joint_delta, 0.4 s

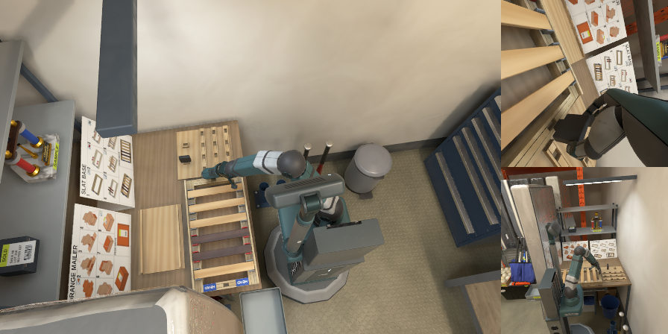R joints -59 28 115 -7 -40, 368 488 111, 45 0 -89, 1 100 0, 34, tips 15 13 124, 15 79 125, 7 45 63. Torso joints 593. Base. Camera -307 342 1640, 40 -3 -91, -15 -99 -3

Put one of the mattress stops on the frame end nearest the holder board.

R496523491498489485t500510499i500490499m500500500 B500500500
